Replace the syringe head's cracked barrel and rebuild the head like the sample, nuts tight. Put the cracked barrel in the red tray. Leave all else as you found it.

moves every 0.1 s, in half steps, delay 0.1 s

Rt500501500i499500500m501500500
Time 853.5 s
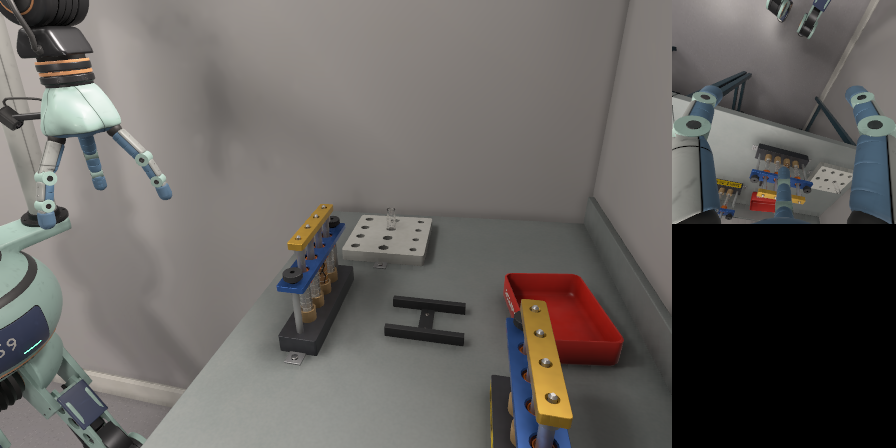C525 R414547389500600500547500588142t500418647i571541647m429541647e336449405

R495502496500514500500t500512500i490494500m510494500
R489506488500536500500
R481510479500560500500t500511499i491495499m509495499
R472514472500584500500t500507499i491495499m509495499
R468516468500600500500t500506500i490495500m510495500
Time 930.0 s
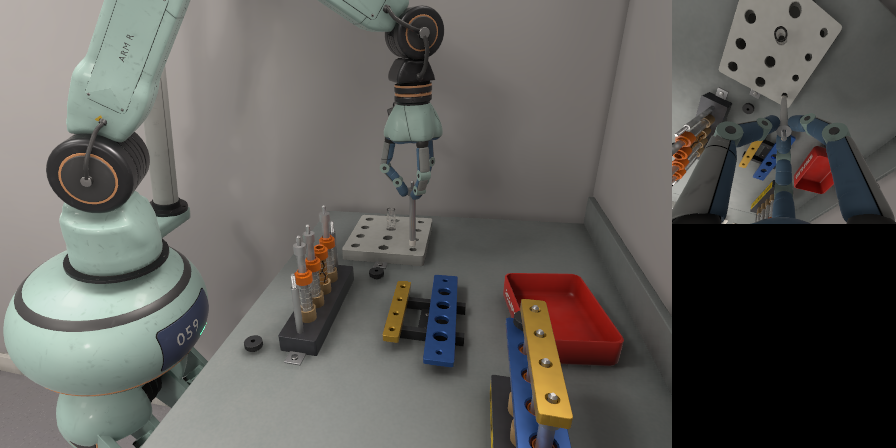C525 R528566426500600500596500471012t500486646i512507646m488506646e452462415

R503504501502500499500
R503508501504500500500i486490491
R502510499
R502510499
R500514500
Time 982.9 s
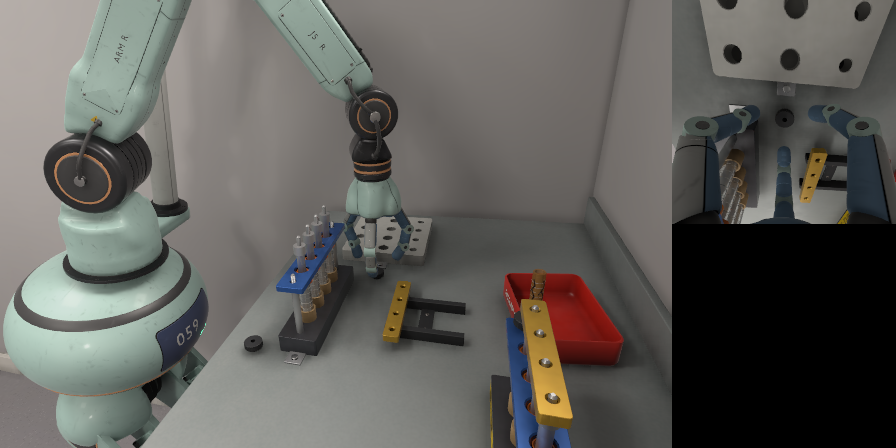C525 R509592413500600500574500433063t500461646i534520646m466520647e453463410

R500518500
R500524500t500504500i496498500m504498500
R500522500t500504500i496498500m504498500
R500518500t500504500i497497500m504498500
R499514498t500504500i497498500m504498500
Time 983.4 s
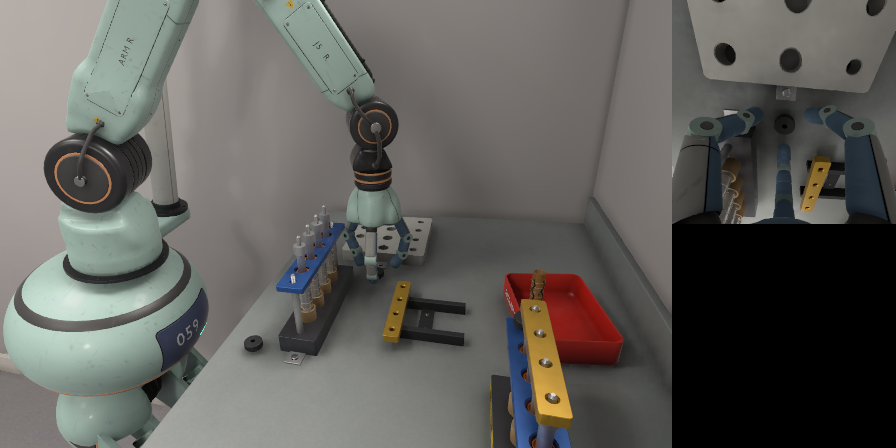C525 R510596413500600500574500433053t500466646i530518646m470517647e456465410

R502508499t500504500i497498500m504498500
R502504499t500504500i496498500m504498500
Rt500504500m504498500
Rt500504500i497498500m504498500
Rt500504500i497498500m504498500
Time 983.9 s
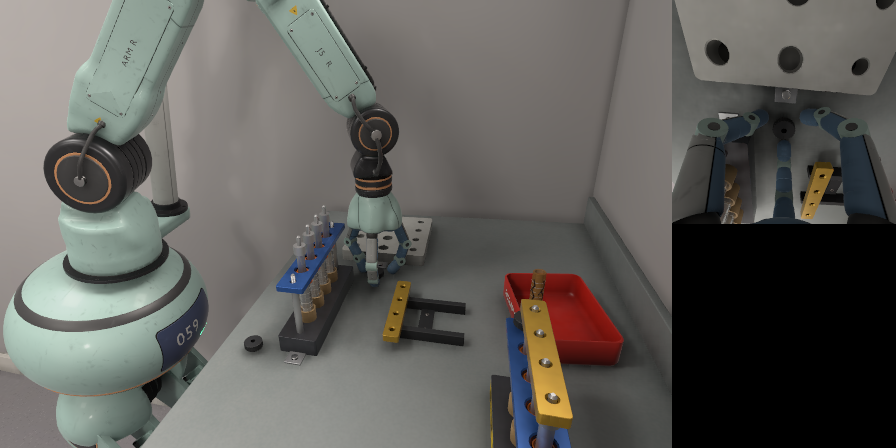C525 R510598413500600500574500433041t500472646i525514646m476514646e458466410

Rt500504500i497498500m504498500
Rt500504500i497498500m504498500
Rt500504500i497498500m504497500
Rt500504500i497498500m504497500
Rt500504500i496498500m504497500
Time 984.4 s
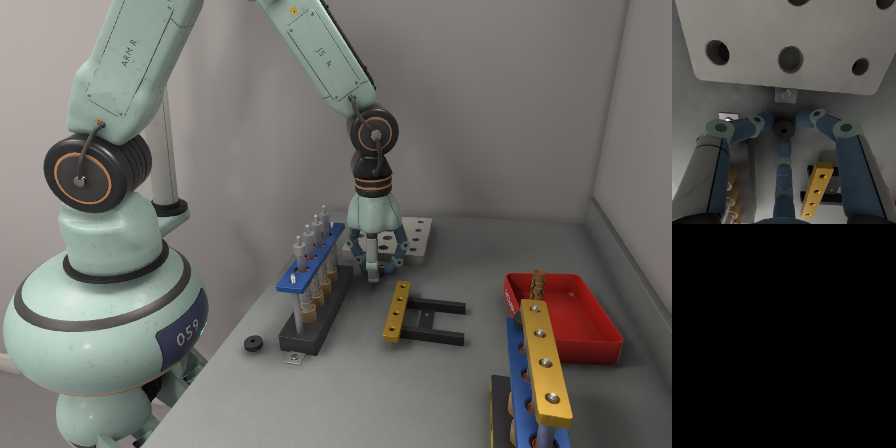C525 R510598413500600500574500433029t500478646i521512646m481511646e458466410

R500496500t500504500i501501500m504498500
R500488500t500502500m502499500
R498472501t500504498i493496497m507496496
R498452501500496500500t500508496i487492494m512492493
R494428501500486500500t500505497i491495496m508495495
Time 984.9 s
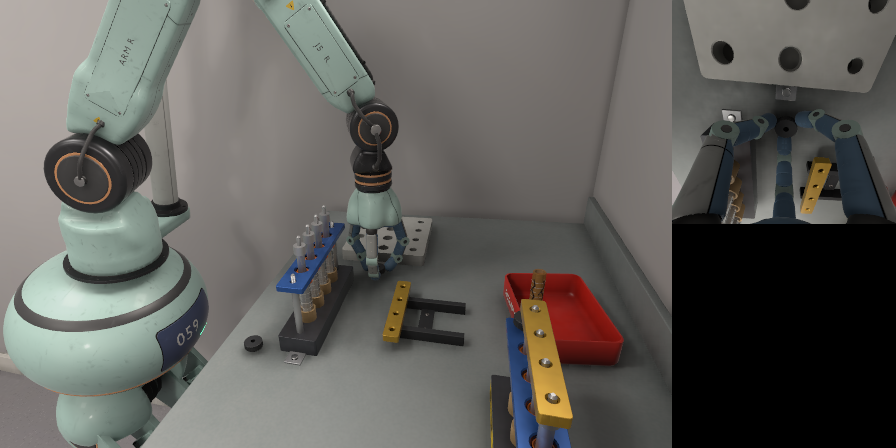C525 R510595413500600500574500433023t500482646i520511646m485509647e456464410

R488408503500470500500t500507497i491495496m509495495
R479398503500448500500t500508496i489494495m510494494
R470404504500426500500t500510495i487493494m512493493
R463418503500410500500t500512495i485492493m514492493
R460436502499402503500t500513494i483491491m515491491
